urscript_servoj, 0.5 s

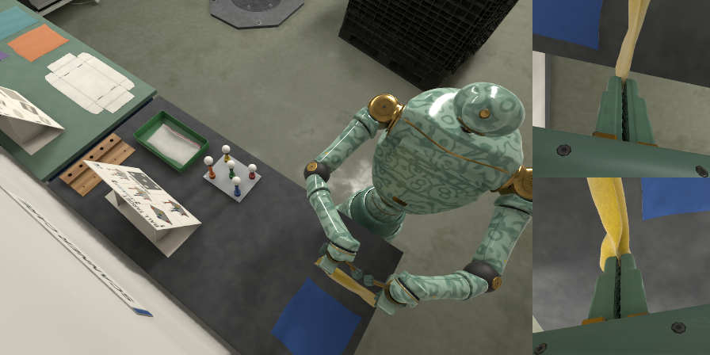R joints 71 18 -57 78 114 -138 12, 540 -122 199, -1 -1 -100, 100 -1 -1, 2. L joints 70 10 -54 74 110 -141 13, 542 77 202, 1 0 -100, -100 2 -1, 2. Torso joints 366. Base. Camera 870 -198 1227, -41 -25 -88, -58 81 4
servoj([1.2426, 0.3105, -0.9947, 1.3627, 1.9856, -2.4155, 0.2137]) # right
rq_move(250) # right
servoj([1.2288, 0.1790, -0.9482, 1.2983, 1.9198, -2.4558, 0.2343]) # left
rq_move(250) # left
set_torso([0.366])
set_base([0.000, 0.000, 0.0000])

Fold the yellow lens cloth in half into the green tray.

servoj([1.2420, 0.3117, -0.9940, 1.3639, 1.9851, -2.4151, 0.2130]) # right
rq_move(255) # right
servoj([1.2291, 0.1779, -0.9487, 1.2976, 1.9195, -2.4559, 0.2351]) # left
rq_move(255) # left
set_base([0.000, -0.017, -0.0001])
